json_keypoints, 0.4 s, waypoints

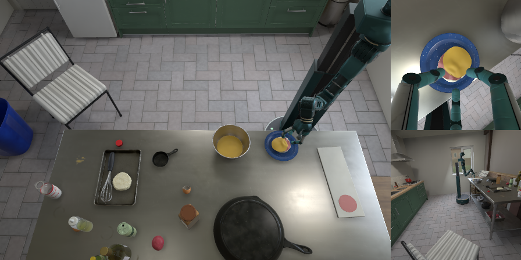R 400 -233 994, 13 -31 -94, -74 -66 11, 50, tips 0 -34 153, 29 17 153, -29 17 152. Base. Camera 1149 -581 2306, -46 -12 -88, -22 98 -2
{"arm": {"points": [384.4, -195.9, 1107.1, 426.4, -209.9, 990.3, 374.3, -256.0, 998.0], "thumb": [0.0, -33.7, 152.6], "index": [28.6, 16.5, 152.7], "middle": [-28.7, 16.5, 152.4]}, "base": [0.0, 0.0, 0.000]}

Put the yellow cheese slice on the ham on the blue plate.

{"arm": {"points": [373.6, -186.0, 1090.2, 421.8, -197.0, 973.4, 374.4, -261.7, 988.5], "thumb": [0.0, -38.6, 152.6], "index": [33.1, 18.9, 152.7], "middle": [-33.1, 18.9, 152.5]}, "base": [0.1, 0.0, 0.000]}
